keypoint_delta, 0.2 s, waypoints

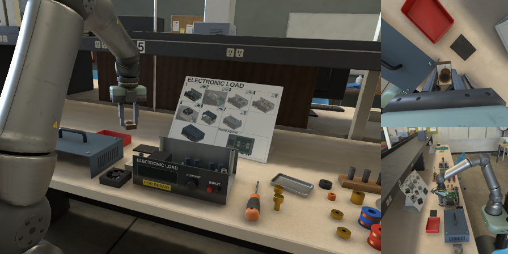R -198 254 825, 0 100 0, 88 0 47, 35. Base. Camera 388, 2 30 95, 100 -6 0

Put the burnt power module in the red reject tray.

R454500530506500511494500489 B500500500
